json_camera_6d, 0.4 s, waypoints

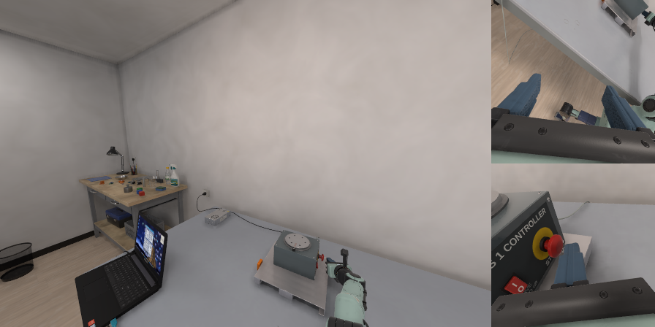R 429 502 840, 7 18 98, 100 2 -8, 0. L -353 491 171, 41 49 77, 91 -30 -29, 94. Camera 726, 0 -99 -17
{"right": {"position": [0.429, 0.502, 0.840], "rotation": [0.028, -0.984, 0.177, 0.997, 0.015, -0.075], "gripper": 0.000}, "left": {"position": [-0.353, 0.491, 0.171], "rotation": [-0.095, -0.819, 0.565, 0.907, -0.305, -0.290], "gripper": 0.094}}

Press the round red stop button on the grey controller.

{"right": {"position": [0.426, 0.504, 0.843], "rotation": [0.022, -0.983, 0.185, 0.998, 0.010, -0.069], "gripper": 0.000}, "left": {"position": [-0.353, 0.491, 0.171], "rotation": [-0.095, -0.820, 0.565, 0.907, -0.305, -0.290], "gripper": 0.094}}
